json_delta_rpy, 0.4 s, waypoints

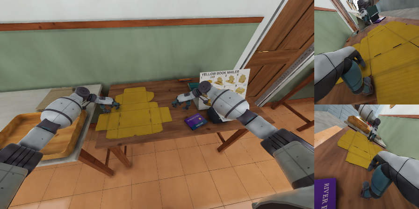R 710 -272 818, 4 15 -99, 27 95 15, 25, tips 24 27 133, 25 90 135, 8 54 93. L 799 268 783, 3 -15 -99, -17 97 -15, 26, tips 24 -26 132, 25 -90 135, 8 -54 92. Base. Head -9 47. Camera 185 -12 1459, 67 -10 -73, -15 -99 0

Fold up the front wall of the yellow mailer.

{"right": {"position": {"x": 0.2, "y": -0.2, "z": -0.8}, "rotation": {"roll": 0.0, "pitch": 0.1, "yaw": 0.0}, "grip": 0.22, "thumb": {"thumb_x": 0.0, "thumb_y": -0.2, "thumb_z": 0.0}, "index": {"index_x": 0.0, "index_y": 0.2, "index_z": 0.1}, "middle": {"middle_x": 0.0, "middle_y": 0.0, "middle_z": 0.5}}, "left": {"position": {"x": 0.9, "y": -26.8, "z": -3.1}, "rotation": {"roll": 0.0, "pitch": 0.0, "yaw": 0.1}, "grip": 0.22, "thumb": {"thumb_x": -0.2, "thumb_y": 0.3, "thumb_z": 0.4}, "index": {"index_x": 0.2, "index_y": -0.6, "index_z": 0.2}, "middle": {"middle_x": 0.4, "middle_y": -0.1, "middle_z": 0.4}}, "base": {"forward": 0.0, "left": -0.1, "turn_left": 0.0}}
